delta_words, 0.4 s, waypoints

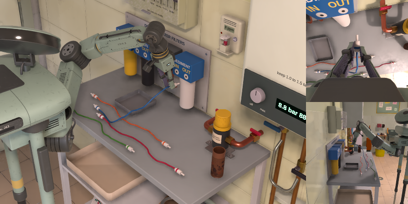R 69 973 1653, 26 95 16, 52 0 -85, 15. Base. Camera 1190, 0 54 84, 100 0 0

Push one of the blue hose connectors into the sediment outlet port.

R right 19 down 3 away 39 ccw 9 tipright 1 close 15 B500500500
